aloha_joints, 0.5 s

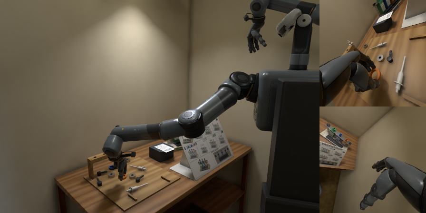R joints 143 30 -81 62 -69 104 -149, 387 118 690, -7 -39 -92, 89 39 -23, 96, tips 17 -13 122, 29 106 123, 6 107 125, -18 107 121. L joints -52 37 58 61 102 -66 -76, -78 737 79, -1 -1 -100, -95 -32 1, 34, tips 17 -23 123, 26 -74 124, 6 -73 124, -14 -42 57. Torso joints 791. Base. Camera -967 267 653, 93 29 -23, 29 -96 -1
[-0.913, 0.654, 1.019, 1.060, 1.787, -1.143, -1.324, 0.36, 0.017, -0.023, 0.123, 0.026, -0.074, 0.124, 0.006, -0.073, 0.124, -0.014, -0.042, 0.057, 2.496, 0.530, -1.409, 1.089, -1.202, 1.823, -2.597, 1.00, 0.017, -0.013, 0.122, 0.029, 0.106, 0.123, 0.006, 0.107, 0.125, -0.018, 0.107, 0.121, 0.791, 0.000, 0.000, 0.000]

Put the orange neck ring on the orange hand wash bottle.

[-0.892, 0.489, 1.042, 1.576, 1.531, -1.170, -0.994, 0.20, 0.018, -0.033, 0.121, 0.025, -0.068, 0.124, 0.006, -0.069, 0.123, -0.013, -0.042, 0.058, 2.497, 0.534, -1.408, 1.094, -1.202, 1.823, -2.595, 1.00, 0.017, -0.013, 0.122, 0.029, 0.106, 0.124, 0.006, 0.107, 0.125, -0.018, 0.107, 0.121, 0.791, 0.000, 0.000, 0.000]
